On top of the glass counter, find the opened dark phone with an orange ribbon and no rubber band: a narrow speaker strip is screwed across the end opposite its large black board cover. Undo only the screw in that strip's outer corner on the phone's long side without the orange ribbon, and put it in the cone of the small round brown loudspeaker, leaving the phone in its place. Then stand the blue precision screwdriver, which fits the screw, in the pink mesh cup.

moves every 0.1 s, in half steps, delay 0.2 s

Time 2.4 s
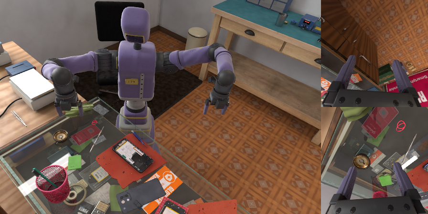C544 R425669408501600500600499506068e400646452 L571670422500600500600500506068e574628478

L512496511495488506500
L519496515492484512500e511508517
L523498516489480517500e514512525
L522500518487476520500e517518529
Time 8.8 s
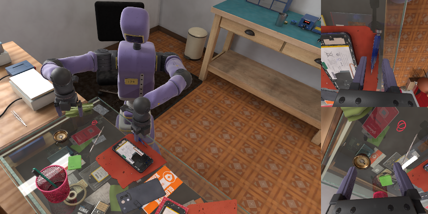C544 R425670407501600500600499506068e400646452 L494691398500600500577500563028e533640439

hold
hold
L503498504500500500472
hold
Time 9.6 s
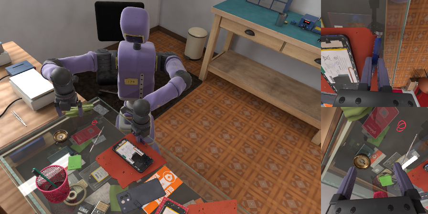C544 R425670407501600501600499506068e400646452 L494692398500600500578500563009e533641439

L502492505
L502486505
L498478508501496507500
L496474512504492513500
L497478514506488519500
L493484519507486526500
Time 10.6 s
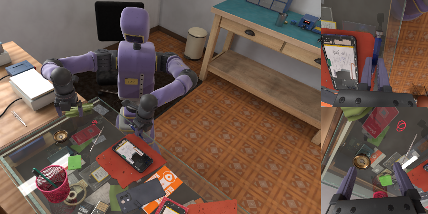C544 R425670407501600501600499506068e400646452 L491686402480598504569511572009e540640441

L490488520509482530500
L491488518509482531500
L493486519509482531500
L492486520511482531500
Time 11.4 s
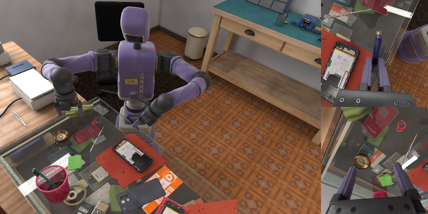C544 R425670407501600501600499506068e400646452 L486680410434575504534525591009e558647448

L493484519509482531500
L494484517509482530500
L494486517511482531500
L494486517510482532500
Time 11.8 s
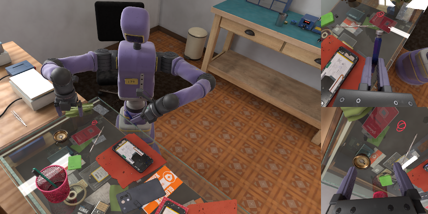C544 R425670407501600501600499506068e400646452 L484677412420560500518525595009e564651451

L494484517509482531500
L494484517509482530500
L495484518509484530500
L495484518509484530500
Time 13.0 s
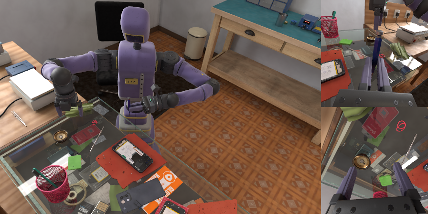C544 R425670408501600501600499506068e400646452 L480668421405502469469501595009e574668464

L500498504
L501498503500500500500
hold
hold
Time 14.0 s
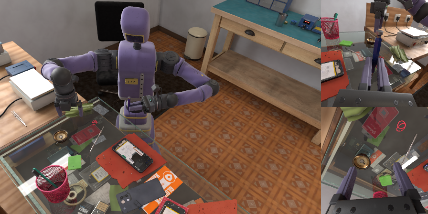C544 R425670408501600500600499506068e400646452 L480668421405500469469500595009e574668463

hold
R503498504
R511498501498500495500
R529498497497502487500
R550498494496504478500
R570494491496504469500e510502489
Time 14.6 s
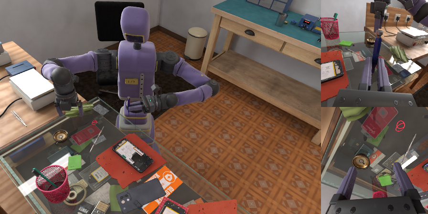C544 R426670407502600500600498506068e400646452 L480668421405500469469500595009e574668463

R590488492497506458500e515496485
R608478495501512446500e515500485
R623464501508516437500e519502481
R638446508517518428500e518506482
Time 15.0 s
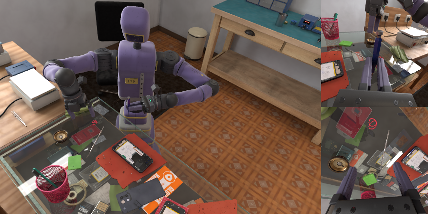C544 R440668405525597498597475502068e402646450 L480668421405500469469500595009e574668463

R643426515528522420500e519506481
R640402521542526414500e522508480
R629380521560526410500e524510479
R612362515580526406500e527510478
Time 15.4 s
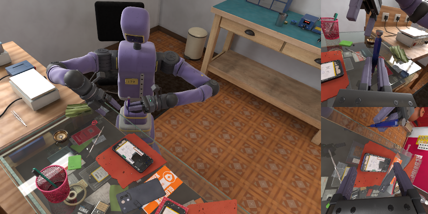C544 R473654407575566504565428478068e407647445 L480668421405500469469500595009e574668463

R588350500598524406500e530510477
R561352482617520409500e533516476
R537364458633516413500e533518474
R519394433646510418500e533518476
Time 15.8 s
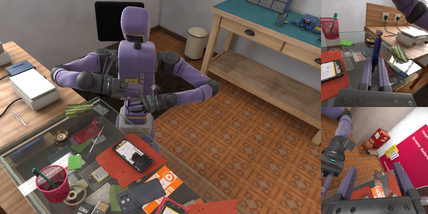C544 R495624409600501509507438422068e413648441 L480668421405500468468500595009e574668463

R508434414656504425500e537514476
R507484403663498433500
R515534406668494440500
R523574424671496448500e535510484
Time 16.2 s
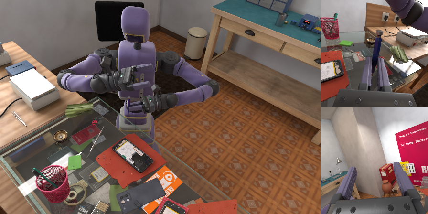C544 R500606395588457479494533406068e418649438 L480668421405500469469500595009e574668463

R522592448667504460500e531490487
R513598475660514470500e526462498
R501598503650526476500e523446503
R486596531639538484500e521446507
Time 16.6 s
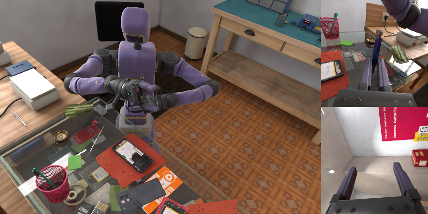C544 R505619378576485437522597503068e425650435 L480668421405500469469500595009e574668463

R474590554628546492500e520448510
R465576572617552500500e520448513
R459562584602554508500e520454513
R453546591589554515500e520460513
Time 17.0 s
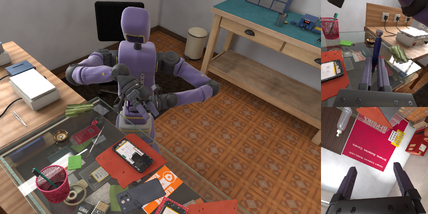C544 R503640383560549437546544577068e428638437 L480668421405500469469500595009e574668463

R451530592578552520500e520464513
R450514589564550524500e519468512
R453504582552544525500e517474511
R459498571544538525500e515480510
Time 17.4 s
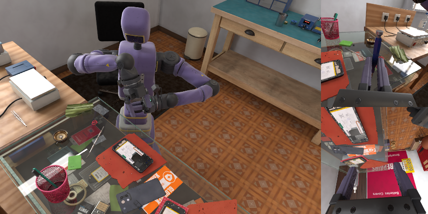C544 R491651404528591470578496562068e431627441 L480668421405500469469500595009e574668463

R463492558534532522500e514484507
R472490546524524519500e512488506
R478492534518516514500
R487494520510508507500
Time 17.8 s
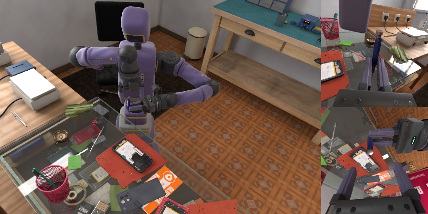C544 R483651418506600494593497537068e433623444 L480668421405500469469500595009e574668463

hold
R497498505502500501500
R498500504
hold
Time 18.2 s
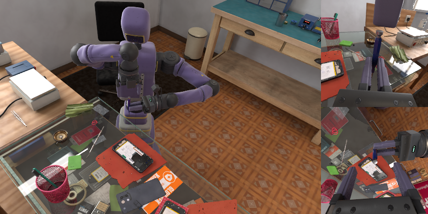C544 R481650421500600500595500532068e433622444 L480668421405500469469500595009e574668463

hold
hold
R498498504
R497498505
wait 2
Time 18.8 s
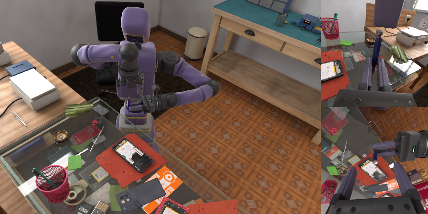C544 R481650421500600501595500532068e433622444 L480668421405500469469500595009e574668463

R496504503500500500478
R498510504500500500461e499498502
R498516504
R500522504498500499474
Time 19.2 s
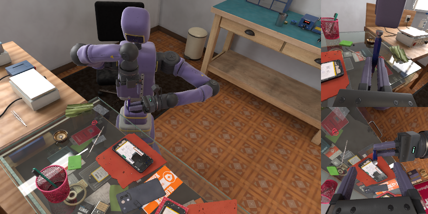C544 R480650421500600501595500532067e433622444 L480668421405500469469500595009e574668463

R498532504
R499538502
R499538502
R498536504
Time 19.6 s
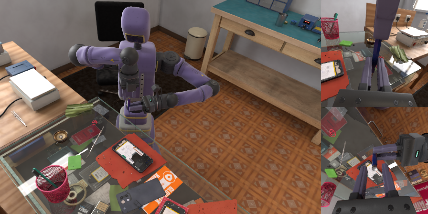C544 R481657421500600500595500532026e431624443 L480668421405500469469500595009e574668463

R498528504
R498520504
hold
hold
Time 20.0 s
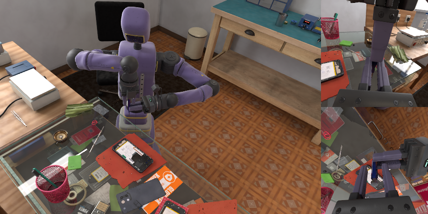C544 R481663421500600500595500532026e429627442 L480668421405500469469500595009e574668463

hold
R499500502500500500474
hold
hold
R498498504
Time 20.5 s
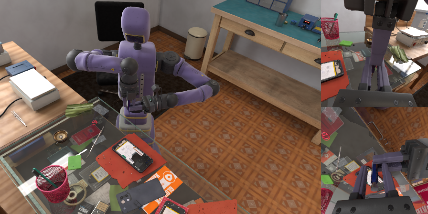C544 R481665421500600500595500532026e429627442 L480668421405500469469500595009e574668463

hold
hold
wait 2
L498498504500500500518
hold
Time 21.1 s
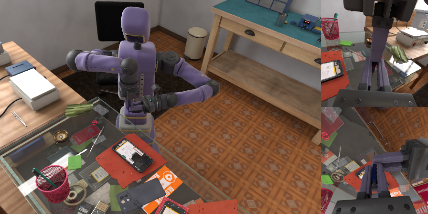C544 R481665421500600500595500532009e429627442 L480668421405500469469500595009e574668463

hold
hold
R493500501
R485500499
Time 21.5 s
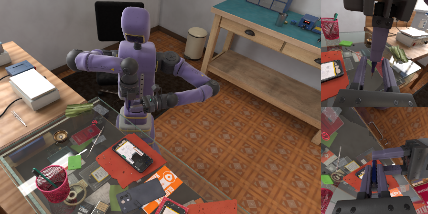C544 R481665421500600500595500532009e429627442 L480668421405500469469500595027e574668463

R473500491500508500500
R465500480500522500500
R466502466500544500500
R470504453498568499500e504500497
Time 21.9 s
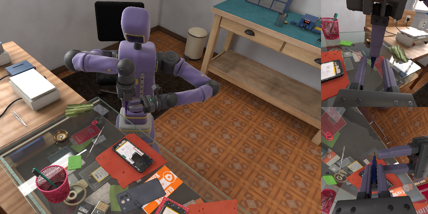C544 R476665419500600500597500524009e426628442 L480668421405500469469500595027e574668463

R477506443497586501500e516498495
R482506439497598501500e528500490
R486506439497602501500
R488506444497602501500
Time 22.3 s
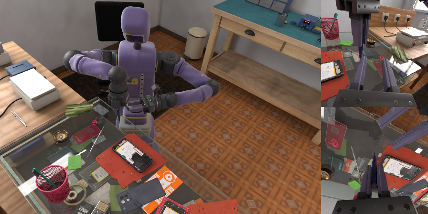C544 R471666406500600501593500463009e428628441 L480668421405500469469500595027e574668463

R488506449496604500500
R488504453496604500500
R490506459497604501500
R492508464497604501500
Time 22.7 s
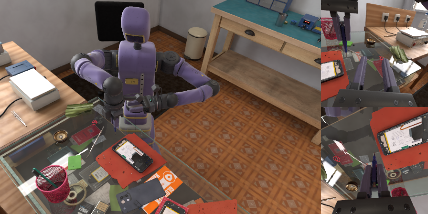C544 R469668394500600501540500408009e436630439 L480668421405500469469500595027e574668463

R494512472496598500500e541514490
R495518484496590500500
R497518494498574499500
R497516501498552499500
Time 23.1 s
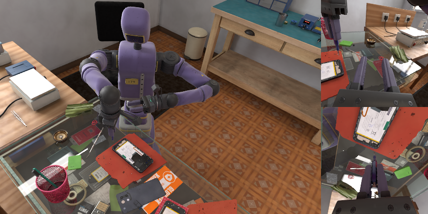C544 R468671387500600500467500405009e442633437 L480668421405500469469500595027e574668463

R497510505498530499500
hold
R497500505500502500500
hold
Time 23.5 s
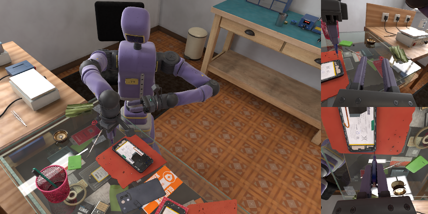C544 R468673386500600500444500417009e442634437 L480668421405500469469500595027e574668464

hold
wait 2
R498500508 L496498503
hold
L496498503
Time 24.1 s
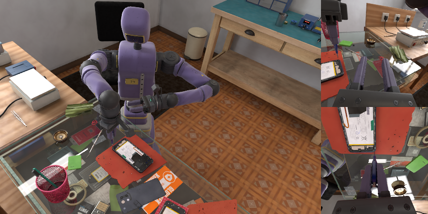C544 R468673386500600500444500417009e442634436 L480668421405500469469500595027e574668463

hold
hold
R498500508500506500500
R498502508500514500500
R499506506500520500500
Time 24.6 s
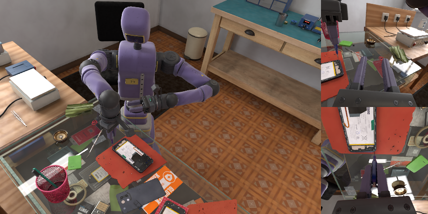C544 R468673386500600500443500418009e442633437 L480668421405500469469500595027e574668463

R502508505500522500500
R502508505500514500500
R499508506
R497506505
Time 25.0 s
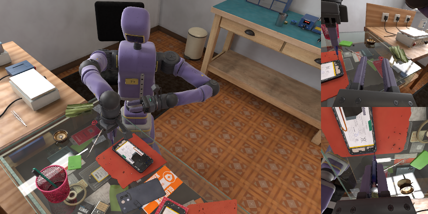C544 R468674386500600500433500426009e442634436 L480668421405500469469500595027e574668463

R497504505
R497506505500500500500
hold
hold
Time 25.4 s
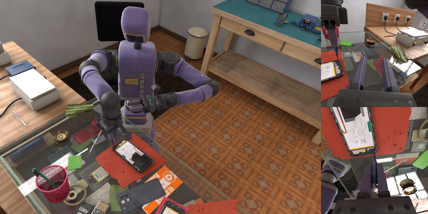C544 R468675387500600500432500427009e441634436 L480668421405500469469500595027e574668463

R497502505
R497498505
hold
R497496505
R497498505
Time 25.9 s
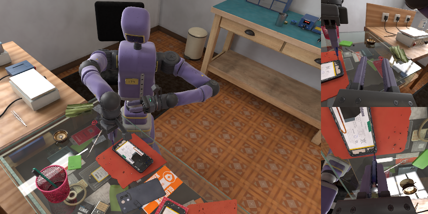C544 R468675386500600500432500427009e441634436 L480668421405500469469500595027e574668463

R497502505
R497504505
R497504505
hold
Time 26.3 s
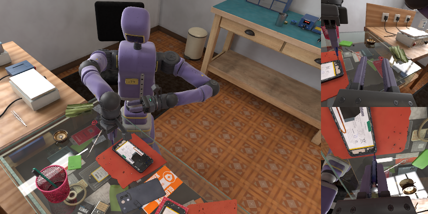C544 R468675386500600500432500427009e441634436 L480668421405500469469500595027e574668463

hold
R498504504500454500500
R498504504500408500500e506508497
R497506505502392501500
R498504504502392501500
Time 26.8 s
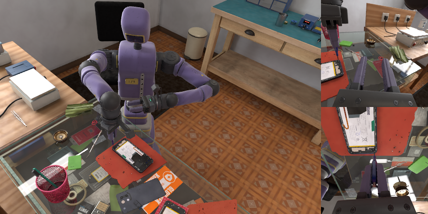C544 R468675386500600500451500413009e441634436 L480668421405500469469500595027e574668463

R498504504503390499500
R497504505503390499500
R497504505503390499500e506508497
R497504505502390501500
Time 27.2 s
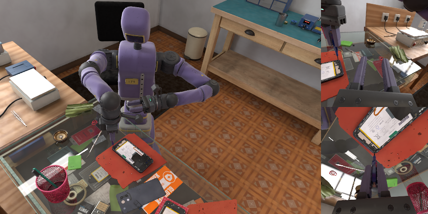C544 R468675386500600500530500405009e441636436 L480668421405500469469500595027e574668463

R499504506502390501500
R499504506502390501500
R497504505503390499500
R497504505503390499500e509508496
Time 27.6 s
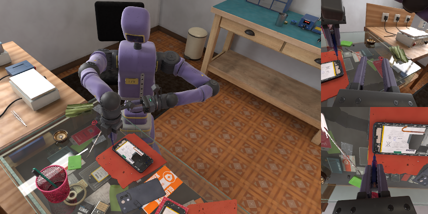C544 R468675386500600499595500468009e440637435 L480668421405500469469500595027e574668463

R499504506502390501500
R499504506502390501500
R497504505502390501500
R496504507502390501500
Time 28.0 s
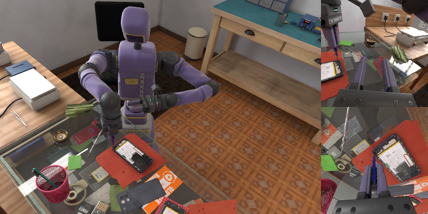C544 R468675386500600499588500548009e440638435 L480668421405500469469500595027e574668463

R496504507502390501500e506506497
R497504505502390501500e510504498
R497504505502390501500
R497504505502390501500
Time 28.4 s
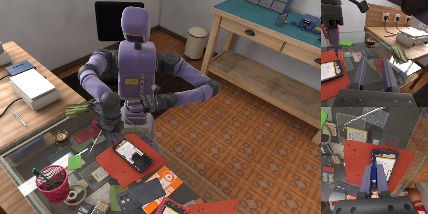C544 R468675386501600500524500597009e440638435 L480668421405500469469500595027e574668463

R496504507502390501500
R496504507500390500500
R497504505500390500500
R497504505502390501500e510504498
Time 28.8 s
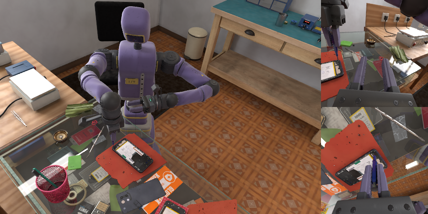C544 R468675386500600500444500583009e440639434 L480668421405500469469500595027e574668463

R497504505502390501500
R497504505500390500500
R497504505500390500500
R495504504502398501500
